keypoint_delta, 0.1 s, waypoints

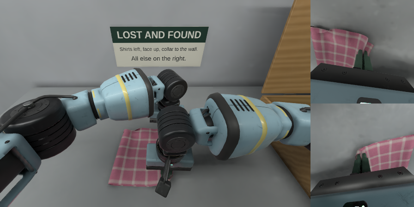R 30 430 190, -4 100 2, -100 -4 2, 2. L 34 428 342, -5 100 -1, 100 5 -3, 3. Base. Head 0 40. Camera 473, 0 64 77, 100 0 0

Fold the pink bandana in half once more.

R511519501501501497493500497 L511520499493501501502501501 B500501500 E500501
